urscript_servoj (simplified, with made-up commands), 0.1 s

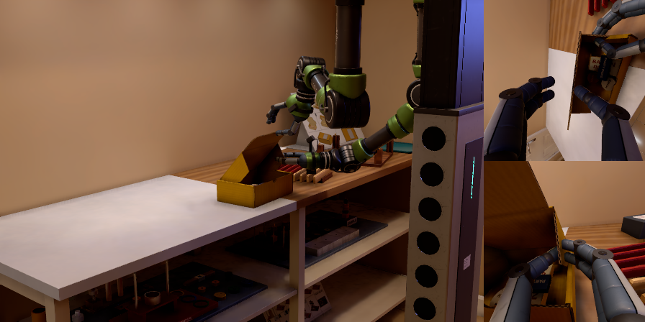R joints -8 -9 63 123 -53 -44, 519 -84 117, 98 17 -5, 16 -99 -5, 0, tips 0 -10 144, 12 3 144, -12 5 145. L joints -40 -7 117 -8 -99 39, 467 9 251, 80 -1 -60, -60 -2 -80, 29, tips 0 24 146, 12 -23 147, -12 -22 147. Torso joints 793. Base. Camera -746 1604 563, 64 -74 -21, -76 -65 -1
right: servoj([-0.1314, -0.1589, 1.0953, 2.1458, -0.9221, -0.7614])
right: rq_move(255)
right: set_thumb([0.000, -0.010, 0.144])
right: set_index([0.012, 0.003, 0.144])
right: set_middle([-0.012, 0.005, 0.145])
left: servoj([-0.6967, -0.1252, 2.0486, -0.1354, -1.7289, 0.6731])
left: rq_move(196)
left: set_thumb([0.000, 0.024, 0.146])
left: set_index([0.012, -0.023, 0.147])
left: set_middle([-0.012, -0.022, 0.147])
set_torso([0.793])
set_base([0.000, 0.000, 0.0000])

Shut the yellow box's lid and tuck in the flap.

right: servoj([-0.1308, -0.1563, 1.0905, 2.1464, -0.9257, -0.7641])
right: rq_move(254)
right: set_thumb([0.000, 0.015, 0.129])
right: set_index([0.012, -0.016, 0.134])
right: set_middle([-0.012, -0.009, 0.140])
left: servoj([-0.7315, -0.1027, 2.0247, -0.1631, -1.7306, 0.6769])
left: set_thumb([0.000, 0.024, 0.145])
left: set_index([0.012, -0.022, 0.146])
left: set_middle([-0.012, -0.021, 0.147])
set_base([0.000, 0.000, -0.0001])
